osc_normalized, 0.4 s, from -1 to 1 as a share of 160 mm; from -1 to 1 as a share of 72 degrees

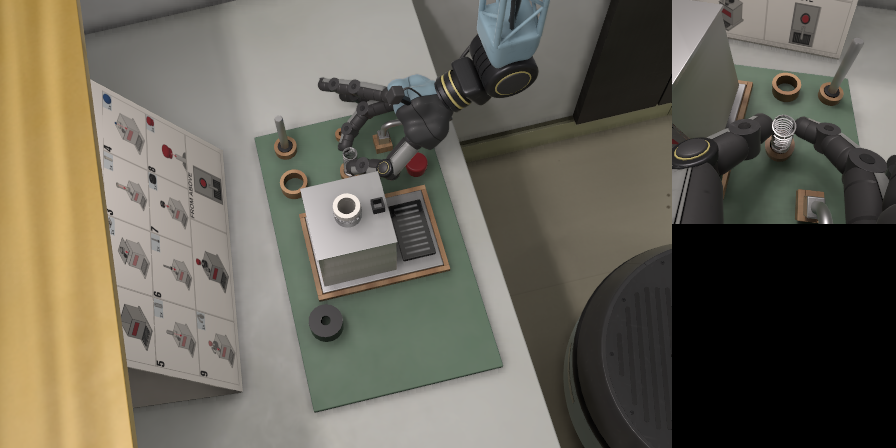R 770 -127 74, 80 27 -54, 34 -94 4, 18, tips 0 -22 175, 30 118 163, 0 19 177, -30 118 162. Camera 670 555 1307, 9 -41 -91, -100 -6 -7

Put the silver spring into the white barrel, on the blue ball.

[-0.001, 0.012, 0.238, 0.000, 0.000, 0.000, 0.96, 0.000, 0.000, 0.000, 0.000, -0.059, 0.037, 0.000, 0.000, 0.000, 0.000, -0.061, 0.040]
